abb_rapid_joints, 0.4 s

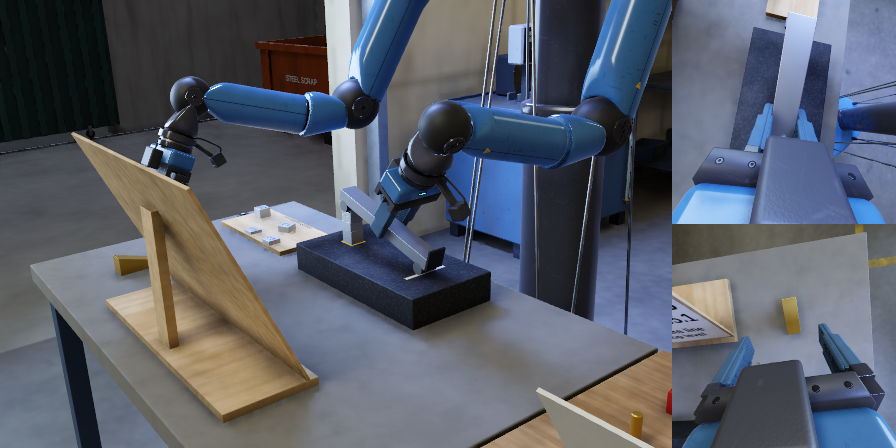R joints 35 20 84 9 -78 -19, 570 -523 103, 45 -13 -88, -28 -96 0, 94. L joints -24 15 90 37 -99 -77, 441 -95 108, -20 -57 -80, -94 34 0, 32. Torso joints 779. Base. Camera 1398 504 494, -76 -56 -32, -58 81 -5
T_ROB_R: MoveAbsJ [35.4,20.4,84.5,8.8,-78.4,-18.8], vmax, fine, tool0;
T_ROB_R: g_MoveTo 94.0;
T_ROB_L: MoveAbsJ [-24.4,14.9,89.8,37.3,-99.0,-77.3], vmax, fine, tool0;
T_ROB_L: g_MoveTo 31.8;
Set_torso [779.4];
Set_base [0.0,0.0,0.0];

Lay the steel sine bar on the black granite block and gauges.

T_ROB_R: MoveAbsJ [35.5,20.4,84.4,8.8,-78.4,-18.9], vmax, fine, tool0;
T_ROB_R: g_MoveTo 54.0;
T_ROB_L: MoveAbsJ [-24.5,14.8,89.6,37.3,-98.6,-77.3], vmax, fine, tool0;
T_ROB_L: g_MoveTo 47.8;
Set_base [-0.1,-0.1,0.0];
